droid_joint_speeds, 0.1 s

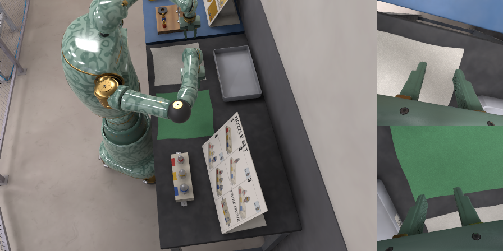R joints 103 33 -94 112 128 -107 22, 429 -110 138, -2 -1 -100, -100 -1 2, 42. L joints 84 58 -80 109 119 -110 -3, 461 283 84, -1 -1 -100, 100 1 -1, 42. Torso joints 315. Base. Camera 352 -1054 1402, 2 50 -87, 99 -12 -4

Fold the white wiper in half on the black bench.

[-0.24, -0.67, -0.06, -0.68, -0.27, 0.08, -0.12, 0.62, -0.25, -0.23, 0.03, -0.48, -0.33, 0.24, -0.37, 0.62, 0.000, 0.000, 0.000, 0.00]
